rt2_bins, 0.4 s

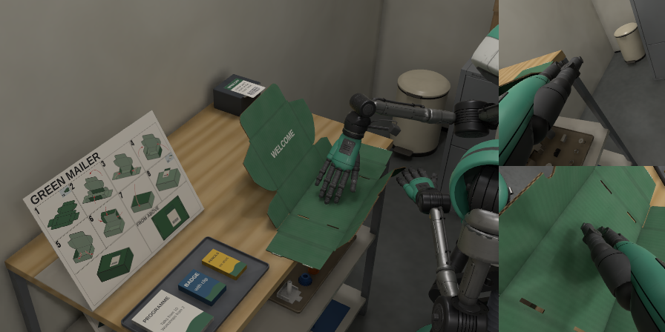R 482 -78 816, 14 -26 -95, -5 96 -27, 31, tips 55 104 74, 26 143 97, 4 155 99, -17 145 97, -40 123 85. L 272 -144 769, 7 -37 -93, -59 73 -33, 29, tips 56 -104 74, 26 -143 97, 4 -153 102, -17 -145 98, -40 -121 88. Base. Camera -69 1288 1954, 43 -67 -60, -85 -53 -1

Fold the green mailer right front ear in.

0 128 128 128 128 128 128 215 128 128 128 128 128 128 128 126 129 128 128 128 128 128 128 145 98 145 127 127 162 178 128 128 128 128 128 128 128 128 128 128 128 128 128 128 128 128 128 128
